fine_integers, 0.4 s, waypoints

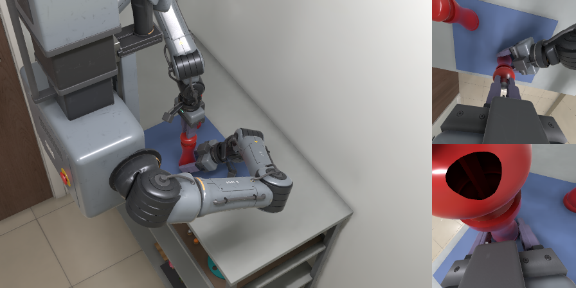R 345 97 30, -49 59 -64, 77 64 0, 58. L 345 97 185, 0 0 -100, 4 -100 0, 17. Base. Camera -275 -870 1566, 38 50 -78, 84 -54 6
34471,9672,2995,-9764,-20955,-4609,5846,34457,9698,18547,-31390,-688,18,1693,0,0,0

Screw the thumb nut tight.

34464,9694,2995,-9758,-20948,-4615,4254,34433,9726,18640,-31391,-701,14,3193,-4,-3,-1
